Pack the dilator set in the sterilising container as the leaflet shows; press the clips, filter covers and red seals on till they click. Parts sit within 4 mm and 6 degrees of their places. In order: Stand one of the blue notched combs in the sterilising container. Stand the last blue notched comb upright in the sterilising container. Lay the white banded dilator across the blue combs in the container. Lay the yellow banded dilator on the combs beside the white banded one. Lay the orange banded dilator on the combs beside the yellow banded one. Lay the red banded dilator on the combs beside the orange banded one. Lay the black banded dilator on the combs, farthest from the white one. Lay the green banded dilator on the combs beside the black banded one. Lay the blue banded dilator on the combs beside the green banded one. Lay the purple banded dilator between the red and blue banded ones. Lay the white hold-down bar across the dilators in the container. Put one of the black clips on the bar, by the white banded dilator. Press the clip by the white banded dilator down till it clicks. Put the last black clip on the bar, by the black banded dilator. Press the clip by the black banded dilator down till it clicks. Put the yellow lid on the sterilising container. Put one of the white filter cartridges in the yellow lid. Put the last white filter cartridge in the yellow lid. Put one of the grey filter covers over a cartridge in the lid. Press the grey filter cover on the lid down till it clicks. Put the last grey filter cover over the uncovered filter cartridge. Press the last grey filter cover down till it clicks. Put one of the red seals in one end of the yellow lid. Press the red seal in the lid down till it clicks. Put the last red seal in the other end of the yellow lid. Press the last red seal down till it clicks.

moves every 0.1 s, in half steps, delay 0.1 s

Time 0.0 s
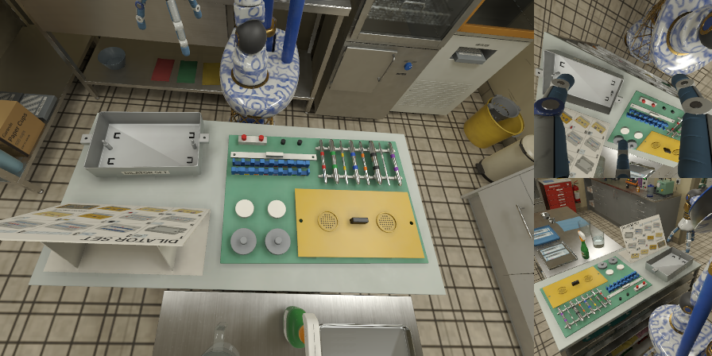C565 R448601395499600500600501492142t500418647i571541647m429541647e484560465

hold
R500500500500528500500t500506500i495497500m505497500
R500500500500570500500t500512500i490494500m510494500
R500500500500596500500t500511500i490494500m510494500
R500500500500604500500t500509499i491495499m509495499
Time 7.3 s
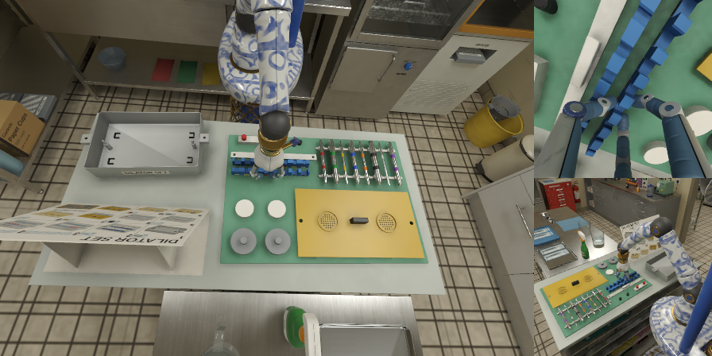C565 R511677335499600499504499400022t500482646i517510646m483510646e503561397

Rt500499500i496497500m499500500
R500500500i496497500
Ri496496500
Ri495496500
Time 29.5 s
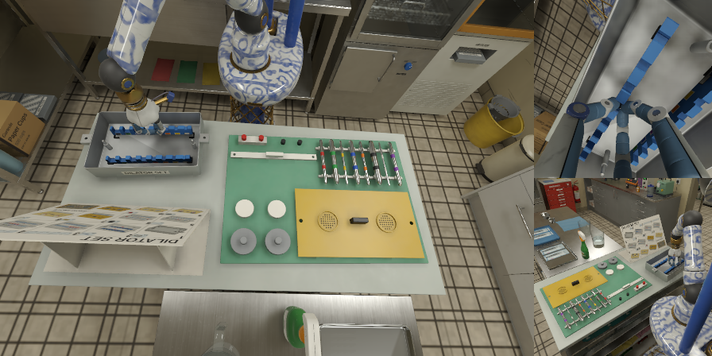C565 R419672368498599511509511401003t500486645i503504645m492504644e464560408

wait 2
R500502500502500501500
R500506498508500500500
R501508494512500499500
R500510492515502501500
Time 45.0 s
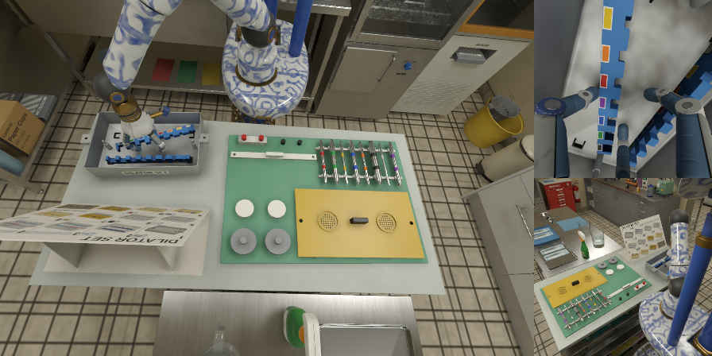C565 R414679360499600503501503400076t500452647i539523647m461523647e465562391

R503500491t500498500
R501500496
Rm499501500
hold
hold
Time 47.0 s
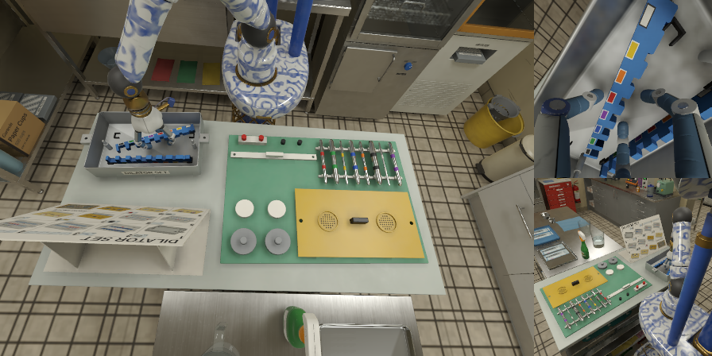C565 R420679364498600501530502405057t500462646i531518646m469518646e467558396

R508500511500486498500t500504500
R506502509500488500500t500504500
R503502506500492500500t500501500i498499500m503498500
Rt500504499i493496498m507496498
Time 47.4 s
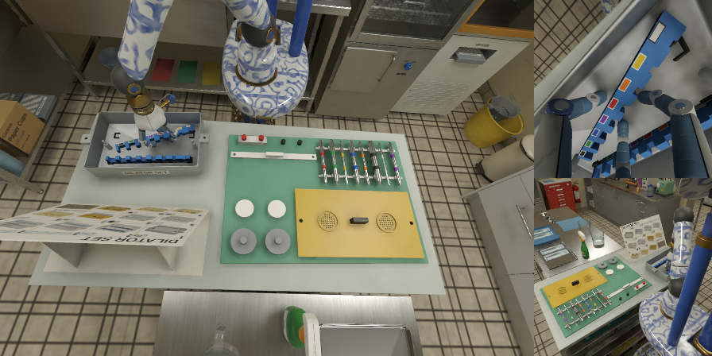C565 R421679366499600501539502408050t500466646i528517646m472516647e467557398

R500500500t500501500i499499500m501499500
Rt500504500i496497499m504498499
Rt500507499i493496498m507496498
Rt500508498i490494497m510494497
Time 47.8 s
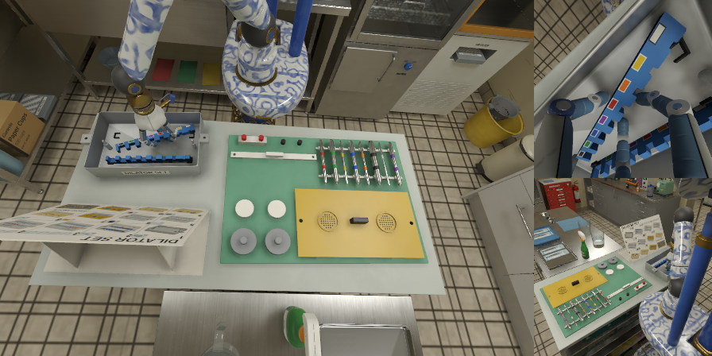C565 R421679366499600501540502408041t500469646i524514646m476514646e467557398

Rt500498501i499499501m501499501
Ri500499502m495502502
Rt500501500i501500501m499500501
Rt500506498i496497498m505497498
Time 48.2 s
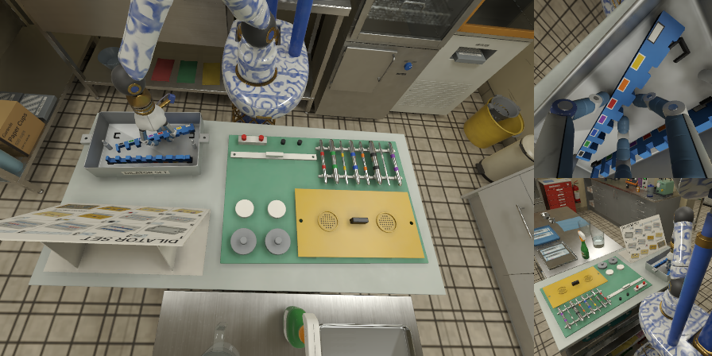C565 R421679366499600501540502408038t500469647i521512646m478513646e467557398

Rt500509497i492495496m510494496
Ri492495496
Rt500509498i493494497
Ri495495498m504495498
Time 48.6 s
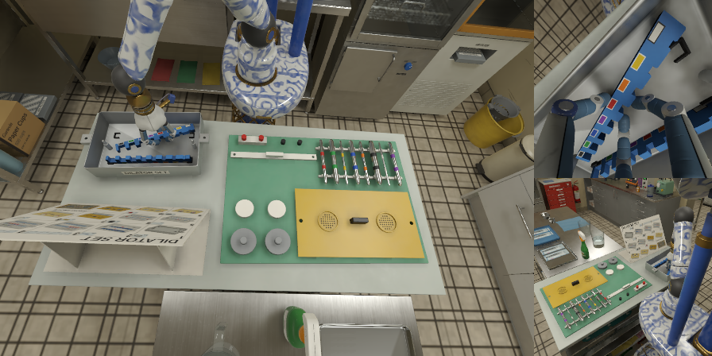C565 R421680366499600501540502408030t500472646i517511644m483512644e467557398

Rt500509497i496495498
Ri497494498m504494498
R500496500t500508497i495495497m506495497
R500476500
R502452500
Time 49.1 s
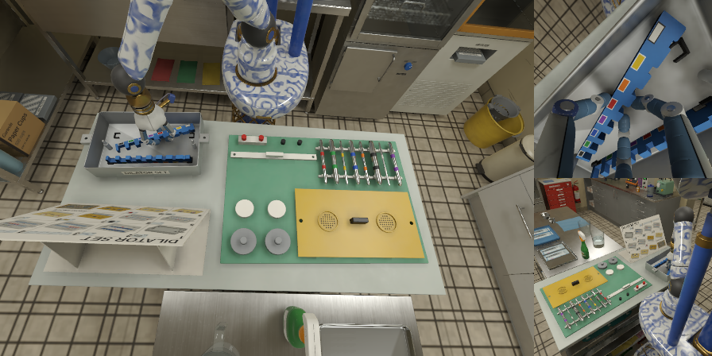C565 R421679366499600501539502408029t500472646i516511644m484512644e467557398

R508432499
R515420493
R541432480500504500500
R567456468500506500500
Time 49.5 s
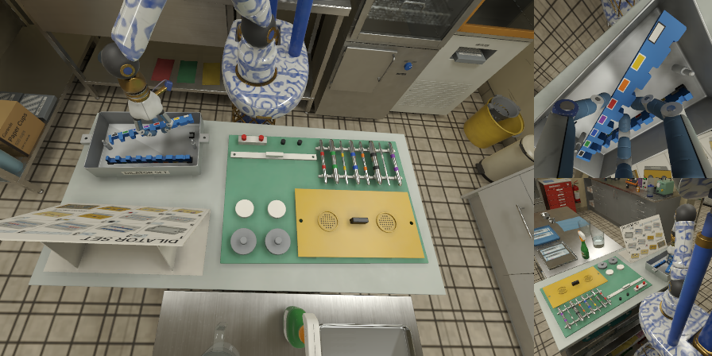C565 R424663365498600501539501408028t500472646i516512644m485512644e473551404

R582476461502508500500
R586486458502510500500
R586494458500512498500
R586498458500512498500
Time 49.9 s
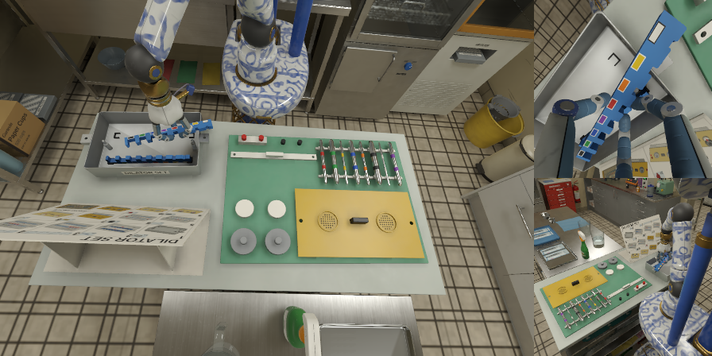C565 R442658356498600501532502405028t500472646i516512644m485512644e483547406

R586498458500512500500
R588498458500510500500
R586500460500510498500
R586500458500512498500
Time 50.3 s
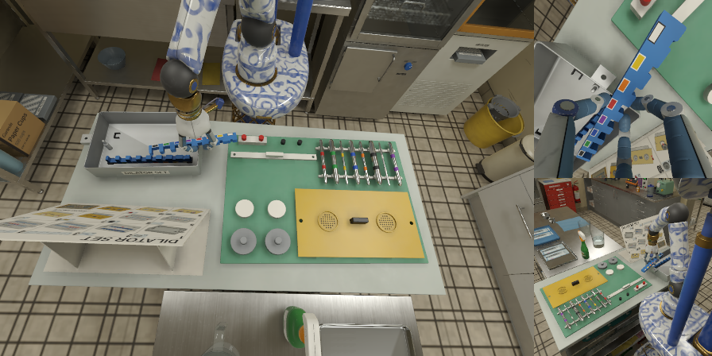C565 R462658347498600501524502403028t500472646i516512644m485512644e490547405

R586500458500512500500
R586500460500510500500
R586500460500510498500
R586504458500512498500
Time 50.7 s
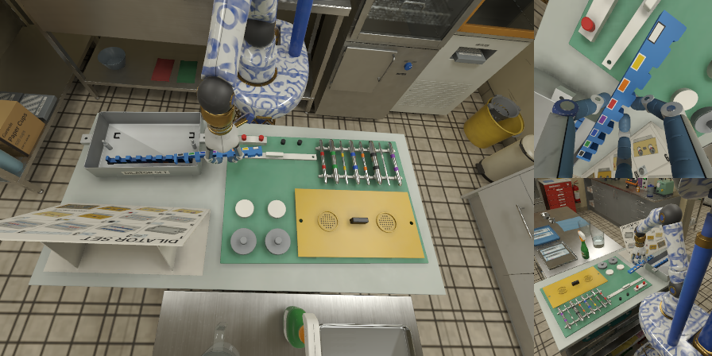C565 R481659337498600502515502401028t500472646i516512644m485512644e496548401

R584512458500512500500
R580522461500510500500
R569540467500508498500
R556554474500506498500
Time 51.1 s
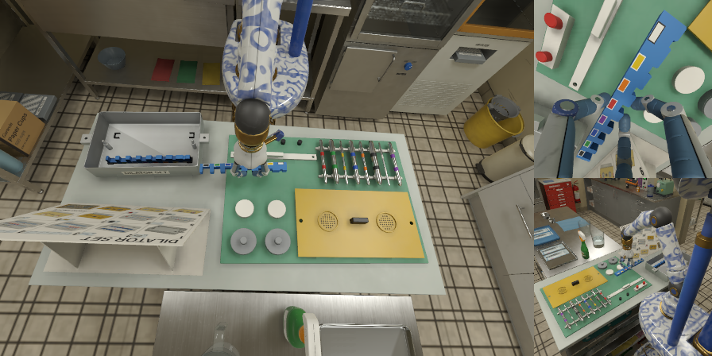C565 R499663328498600502507502400028t500472646i516512644m485512644e503551394

R532554484
R511544494e514520475
R500524500
hold
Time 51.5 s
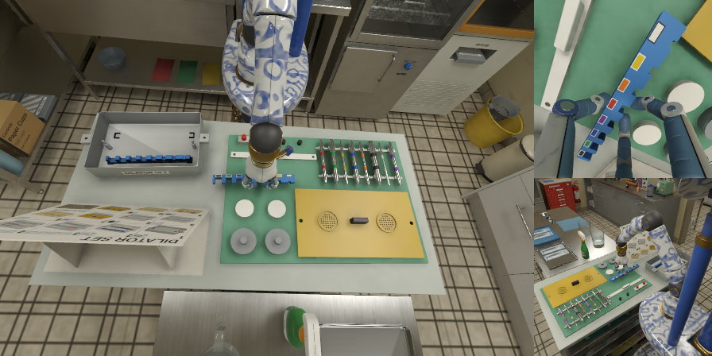C565 R506674325499600502505502400028t500472646i515512644m485512644e507557386

hold
hold
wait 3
R500510500502502502500
R502522500505502503500
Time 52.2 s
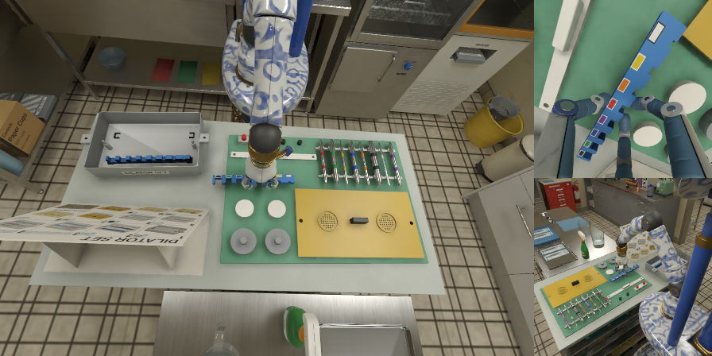C565 R505674325499600502505502400028t500472646i515512644m485512644e507557385

R502524498
R500520500t500506498i497496498m503496498
R500510500t500502500i499499500m501499500
R500502500t500499500i501500500m499500500
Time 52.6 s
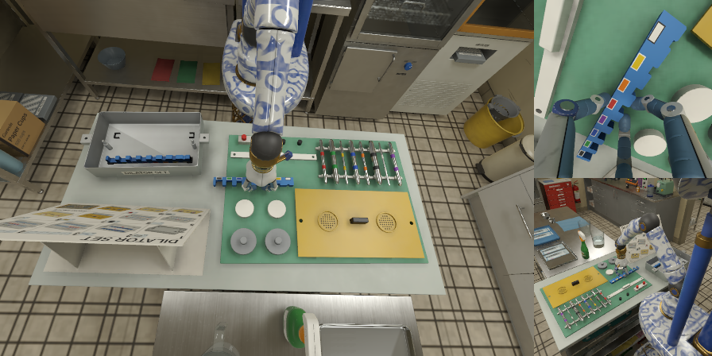C565 R505679325497600504504504400028t500472646i515512644m485512644e508560382

Rt500499500i501501500m499501500
Rt500498500i502501500m498501500
Rt500498500i503501500m497501500
Rt500496500i507503501m493503501
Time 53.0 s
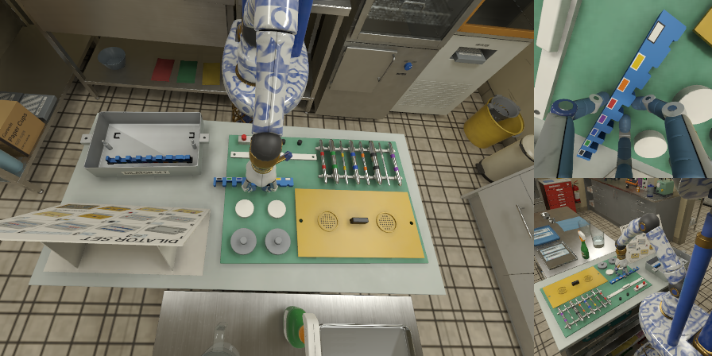C565 R505679325497600504504504400033t500469647i517513644m484513644e508560382

Ri508503502m491503502
Rt500499500i508503502m492503502
Rt500501500i506502501m494502501
R500500500502500500500i505501501
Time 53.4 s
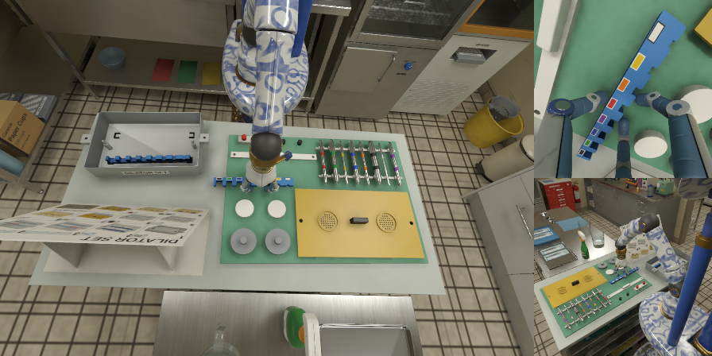C565 R505679325497600504504504400045t500466647i524515646m475516646e508560382

R500498500508500499500i505501501
R500496500514500499500i505501501m498500500
R502496498516498499500
R502498498514498499500i501501500
